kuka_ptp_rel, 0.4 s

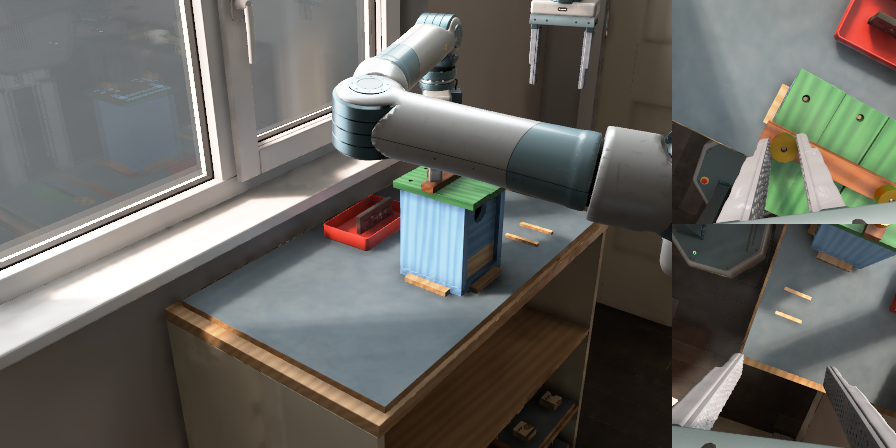R joints 139 66 -120 119 -66 95 132, 462 -388 363, 0 0 -100, 99 12 0, 90. L joints 96 13 -84 97 -83 96 -65, 562 -27 266, 0 0 -100, 50 -86 0, 29. Torso joints 698. Base. Camera -33 1121 816, 52 -72 -45, -82 -57 -4

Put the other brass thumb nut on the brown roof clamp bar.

R: PTP_REL {A1 -0.04, A2 0.03, A3 -0.02, A4 -0.05, A5 -0.03, A6 -0.01, A7 -0.07}
L: PTP_REL {A1 2.55, A2 0.06, A3 -3.48, A4 -0.17, A5 2.16, A6 -3.07, A7 -16.33}
L: GRIP(17.8)
